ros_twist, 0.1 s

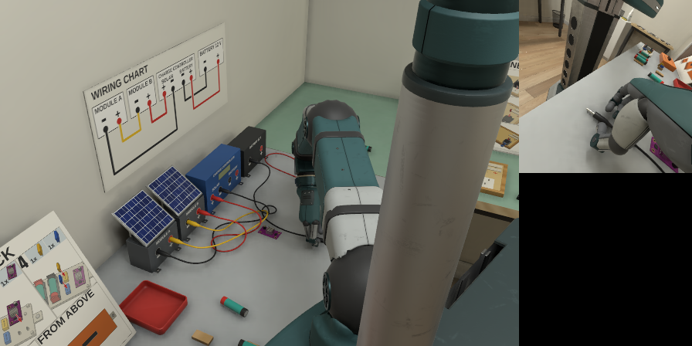R 407 -353 6, -24 -13 -96, -47 88 0, 14, tips 17 27 107, 17 67 107, 6 43 74. Base. Camera -156 405 811, 60 -58 -54, -70 -72 0

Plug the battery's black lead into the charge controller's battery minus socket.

twist: {linear: {x: -0.001, y: -0.002, z: -0.019}, angular: {x: 0.00, y: 0.00, z: 0.00}}
gripper: {position: 0.014}
thumb: {thumb_x: 0.000, thumb_y: 0.000, thumb_z: 0.000}
index: {index_x: 0.000, index_y: 0.000, index_z: 0.000}
middle: {middle_x: 0.000, middle_y: 0.000, middle_z: 0.000}
cmd_vel: {linear: {x: 0.000, y: 0.000}, angular: {z: 0.00}}
